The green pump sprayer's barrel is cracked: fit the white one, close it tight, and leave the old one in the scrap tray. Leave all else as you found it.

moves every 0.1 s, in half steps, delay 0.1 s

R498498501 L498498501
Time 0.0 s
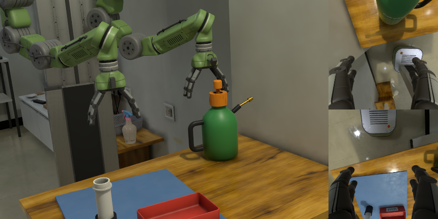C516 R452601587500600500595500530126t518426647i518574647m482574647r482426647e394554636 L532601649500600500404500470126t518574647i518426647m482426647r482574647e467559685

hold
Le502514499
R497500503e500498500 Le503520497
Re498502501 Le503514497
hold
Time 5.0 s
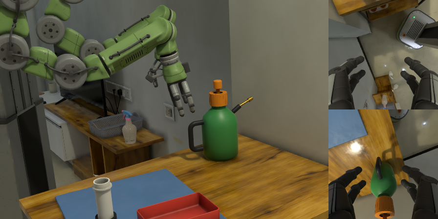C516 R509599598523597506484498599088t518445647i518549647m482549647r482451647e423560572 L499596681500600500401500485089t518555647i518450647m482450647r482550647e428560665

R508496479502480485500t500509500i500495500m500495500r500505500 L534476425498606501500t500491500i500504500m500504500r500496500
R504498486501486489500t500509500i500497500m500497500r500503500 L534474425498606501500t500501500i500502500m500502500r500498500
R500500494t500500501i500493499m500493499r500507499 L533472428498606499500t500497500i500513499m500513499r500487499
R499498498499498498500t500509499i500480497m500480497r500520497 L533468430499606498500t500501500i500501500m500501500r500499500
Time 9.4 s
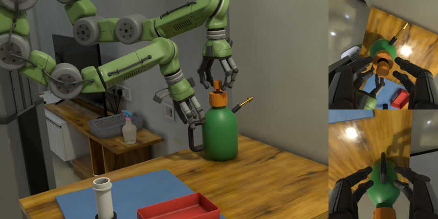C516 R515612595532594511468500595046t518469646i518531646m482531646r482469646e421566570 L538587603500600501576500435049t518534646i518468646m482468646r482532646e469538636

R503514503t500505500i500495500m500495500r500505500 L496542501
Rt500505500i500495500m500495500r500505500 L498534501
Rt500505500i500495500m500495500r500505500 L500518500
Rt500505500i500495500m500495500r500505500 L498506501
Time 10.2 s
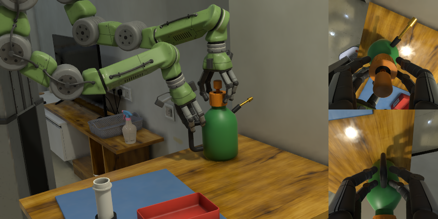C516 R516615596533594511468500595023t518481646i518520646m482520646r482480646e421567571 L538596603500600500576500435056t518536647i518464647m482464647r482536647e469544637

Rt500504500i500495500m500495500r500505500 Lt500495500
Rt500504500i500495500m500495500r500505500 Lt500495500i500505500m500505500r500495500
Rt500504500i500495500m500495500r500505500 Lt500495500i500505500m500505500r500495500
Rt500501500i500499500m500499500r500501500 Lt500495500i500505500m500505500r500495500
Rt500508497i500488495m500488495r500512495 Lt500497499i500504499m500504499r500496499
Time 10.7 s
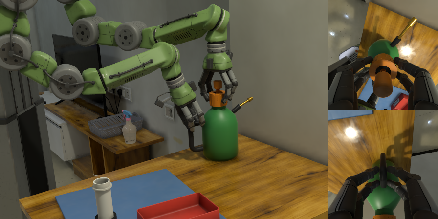C516 R516615596533594511468500595014t518485647i518515647m482515647r482485647e421567571 L538596603500600500576500435044t518529647i518470647m482469647r482531647e469544637

Rt500517491i500475487m500475487r500525487 Lt500487496i500518495m500519495r500481495
Rt500525486i500464479m500464479r500535479 Lt500478492i500532488m500533488r500468488
Ri500466480 Lt500473490i500538484m500539484r500462484
Rm500466480 Li500536484
L498498501500490500500m500537484
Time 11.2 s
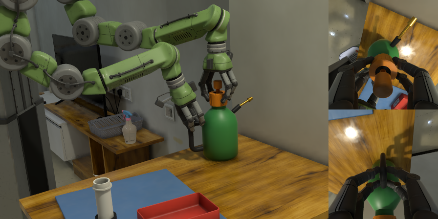C516 R516615596532594511468500595010t518487646i518513646m482514646r482487646e421567571 L538596603500600500576500435038t519527646i518472646m482471646r482529646e469544637

L498500501500478500500t499475490
L498502499500462500500i500535485
L498502499499448498500
L498502499499432498500
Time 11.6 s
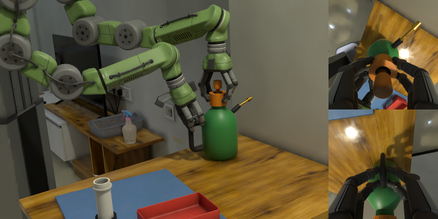C516 R516615595533594511468500595010t518487646i518513646m482514646r482487646e421567570 L538596603500600501586500449037t519526646i518473646m482471646r482528646e469543637

L498502499500416500500
L498502499500400500500
L498500501500388500500
L496500501500384500500e502492499
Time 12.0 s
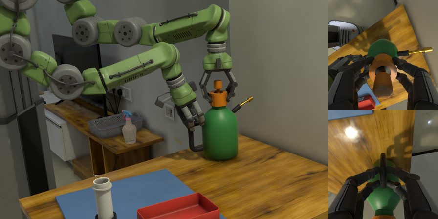C516 R516615596533594511468500595010t518487646i518513646m482513646r482487646e422567571 L538596603500600501600500507037t519526646i518473646m482471646r482528646e468540637

L498500499499382498500
L498498499499382498500
L498498501500382500500
L498498501500382500500e504488499
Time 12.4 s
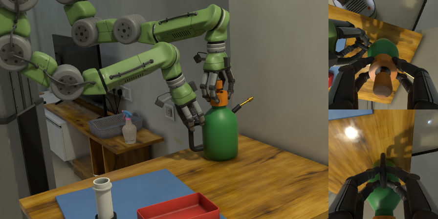C516 R516615596533594511468500595010t518487646i518513646m482513646r482487646e422567571 L537596603500600500563500578037t519526646i518473646m482471646r482528646e468538637

L498498501500382500500
L498498501500382500500e504498499
Re500494500 L500498500500382500500e504502499
L500498500500382500500e504506499
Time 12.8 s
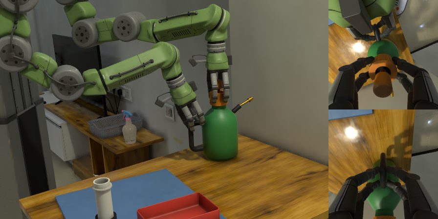C516 R516615596533594511468500595010t518487646i518513646m482513646r482487646e422567571 L537596603500600500485500599037t519526646i518473646m482471646r482528646e468536637

L500498500499382498500
L498498501499382498500e502498499
L498498501500384500500
Re500500500 L499498502500384500500e504502499
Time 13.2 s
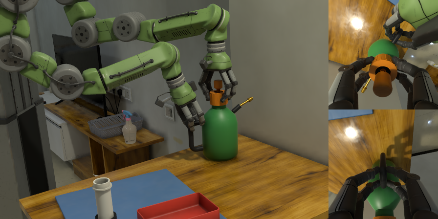C516 R516615596532594511468500595010t518487646i518513646m482513646r482487646e422567571 L537595603500600500417500555037t519526646i518473646m482471646r482529646e468536637

L501498502500384500500
Re500498500 L499498502500384500500e502506499
L499498502500382500500i501535485m501538483r501463484
L499498502499382498500
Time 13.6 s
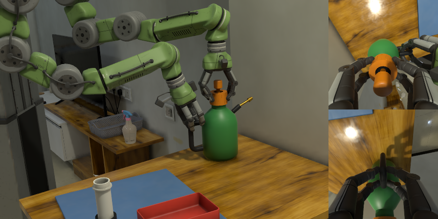C516 R516615596532594511468500595010t518487646i518513646m482514646r482487646e422567571 L537595603500600500403500477037t519526646i518473646m482471646r482529646e468535637

L498498501499382498500i501535485m501537484r501463484
L496498501500384500500
L498498501500384500500
L498496501500398500500
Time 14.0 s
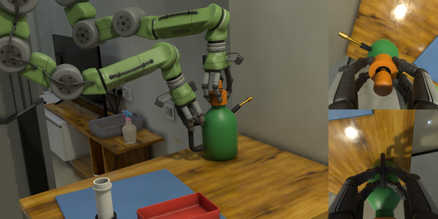C516 R516615596532594511468500595010t518487646i518513646m482514646r482487646e422567571 L537595603500600500452500412037t519526646i518473646m482471646r482529646e468532637

L498496501500418500500i501535485m501537484r501463484
L498498501500448500500i501535485m501537484r501463484
Li501535485m501537484r501463484
Li501535485m501537484r501463484
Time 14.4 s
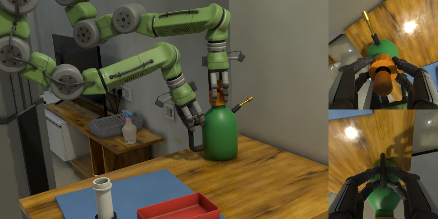C516 R516615596532594511468500595010t518487646i518513646m482513646r482487646e421567571 L538595603500600500500500400037t519526646i518473646m482471646r482529646e468529637

Li501535485m501537484r501463484
Lt499480493i501530489m501532488r501468488
Lt499491498i501513497m501514497r501486497
Lt500501500i500500501m500500501r500500501
L496498501t500501500i500499500m500499500r500501500
Lt500501500i500499500m500499500r500501500
Lt500501499i500499499m500499499r500501499
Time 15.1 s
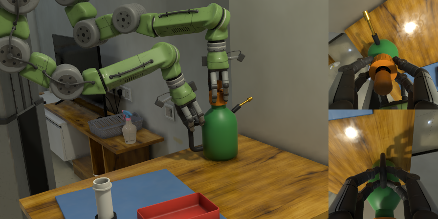C516 R516615596532594511468500595010t518487646i518513646m482513646r482487646e421567571 L538595603500600500500500400042t520529646i518470647m482469647r482531647e468529637

Lt500504500i500496500m500496500r500504500
Lt499507500i500494500m500494500r500506500
Li500493500m500495500r500505500
Lt499503500i500497500m500498500r500502500
L498498501500502500500
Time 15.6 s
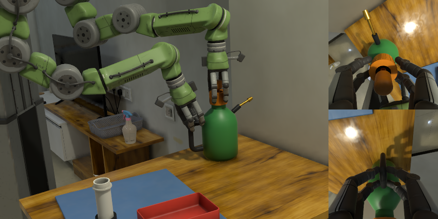C516 R516615596533594511468500595010t518487646i518513646m482513646r482487646e421567571 L538595603500600500500500400053t519535646i518465646m482464647r482536647e468529637

Re502498499 L498498501500530500500m500501500r500499500e502520499
L498498501500564500500
L496500501500594500500
L498496501499608498500
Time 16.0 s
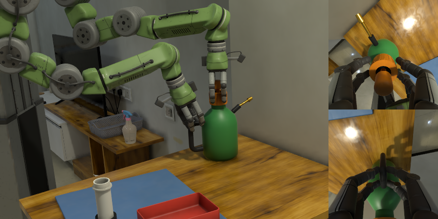C516 R516615596532594511468500595010t518487646i518513646m482513646r482487646e421566571 L537595603500600500479500402055t518535646i518464646m482464647r482536647e468532637

L498500499500614500500
L498498499500616500500
L498498501500616500500
L496500501500618500500
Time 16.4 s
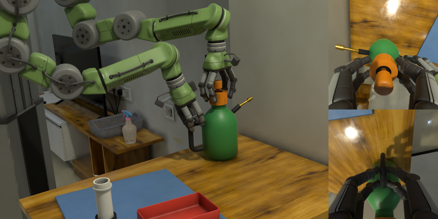C516 R516615596532594511468500595010t518487646i518513646m482513646r482487646e421566571 L538595603500600500416500446055t518535646i518464646m482464647r482536647e468535637

L496500501500616500500
L498498501500616500500
L498498501500616500500
L498498501500616500500
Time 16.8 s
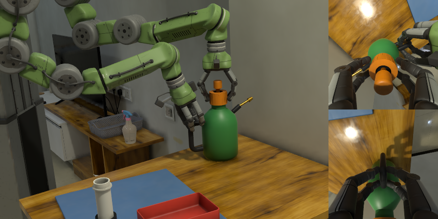C516 R516615596532594511468500595010t518487646i518513646m482513646r482487646e421566571 L538595603500600500403500526055t518535646i518464646m482464647r482536647e468539637

L496498501500616500500
L498498501500616500500
L498500501500618500500
L498498501500616500500
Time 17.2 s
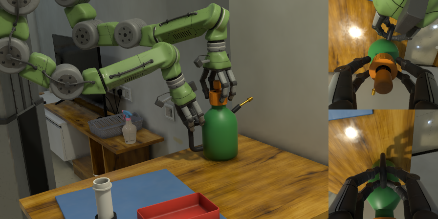C516 R516615596532594511468500595010t518487646i518513646m482513646r482487646e421566571 L538595603500600500454500589055t518535646i518464646m482464647r482536647e468542637

L496498501500616500500
L496498501500616500500
L498500501500616500500
L498498501500616500500
